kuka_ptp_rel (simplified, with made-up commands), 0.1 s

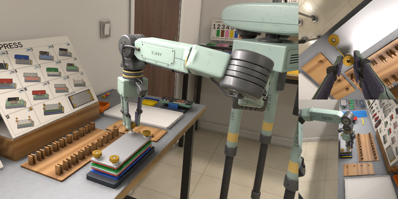R joints -39 111 76 118 66 92 -164, 591 -168 951, 0 0 -100, 99 -14 0, 24. Torso joints 618. Base. Camera 1034 572 1306, -54 -78 -31, -83 56 3

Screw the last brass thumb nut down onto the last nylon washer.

PTP_REL {A1 -0.03, A2 -0.10, A3 0.19, A4 0.13, A5 0.17, A6 -0.15, A7 -0.02}
GRIP(13.0)
